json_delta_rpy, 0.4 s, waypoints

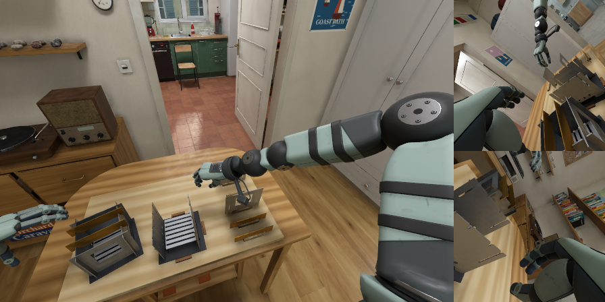R 519 -82 193, 35 15 -92, 39 87 29, 22, tips 12 21 105, 20 57 105, 5 56 105, -8 34 55. L 445 306 233, 19 -37 -91, -41 81 -42, 81, tips 13 22 96, 18 -101 97, 3 -102 98, -10 -102 95. Base. Camera 135 -26 643, 73 -25 -63, -32 -95 0

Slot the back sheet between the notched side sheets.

{"right": {"position": {"x": 41.4, "y": -52.1, "z": -0.1}, "rotation": {"roll": 12.6, "pitch": 14.3, "yaw": -20.3}, "thumb": {"thumb_x": 0.0, "thumb_y": 0.1, "thumb_z": 0.0}, "index": {"index_x": 0.0, "index_y": 0.2, "index_z": 0.0}, "middle": {"middle_x": 0.0, "middle_y": 0.4, "middle_z": -0.8}, "ring": {"ring_x": 0.0, "ring_y": 0.0, "ring_z": 0.1}}, "left": {"position": {"x": 0.2, "y": 0.0, "z": -0.1}, "thumb": {"thumb_x": 0.0, "thumb_y": 0.2, "thumb_z": -0.1}, "index": {"index_x": 0.1, "index_y": -0.3, "index_z": -0.3}, "middle": {"middle_x": 0.0, "middle_y": -0.1, "middle_z": -0.5}, "ring": {"ring_x": -0.1, "ring_y": -0.1, "ring_z": -0.4}}}
